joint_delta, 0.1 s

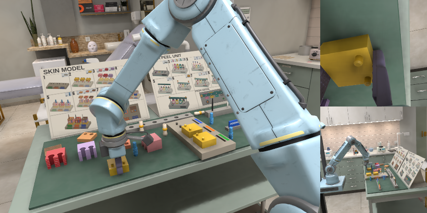R joints -2 38 33 111 -44 47 -47, 486 213 25, 0 0 -100, -100 1 0, 53. Torso joints 488. Camera -77 265 409, 89 -30 -34, -34 -94 -7

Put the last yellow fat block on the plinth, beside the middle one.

R509478508490518531496490
